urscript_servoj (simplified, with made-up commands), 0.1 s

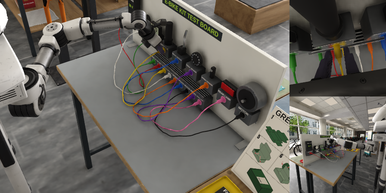R joints -56 99 81 88 -81 -73 -35, 897 105 174, 52 0 -86, 0 -100 0, 25. Torso joints 603. Base. Camera 141 -952 1036, 40 63 -67, 84 -54 0
servoj([-0.9765, 1.7263, 1.4192, 1.5438, -1.4210, -1.2727, -0.6131])
rq_move(197)
set_torso([0.603])
set_base([0.000, 0.000, 0.0000])

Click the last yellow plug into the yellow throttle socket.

servoj([-0.9807, 1.7329, 1.4108, 1.5504, -1.4279, -1.2825, -0.6150])
set_base([0.000, 0.000, -0.0001])
